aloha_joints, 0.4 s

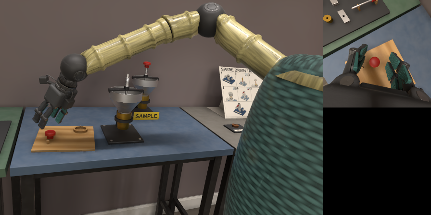R joints 118 0 59 89 91 47 68, 798 268 862, 45 21 -87, 41 -91 0, 60. Torso joints 488. Camera -60 537 1215, 70 -65 -30, -64 -75 13
[2.052, 0.000, 1.031, 1.554, 1.586, 0.824, 1.182, 0.54, 0.488]

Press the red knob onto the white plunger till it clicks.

[2.020, -0.016, 0.996, 1.559, 1.527, 0.792, 1.233, 0.54, 0.489]
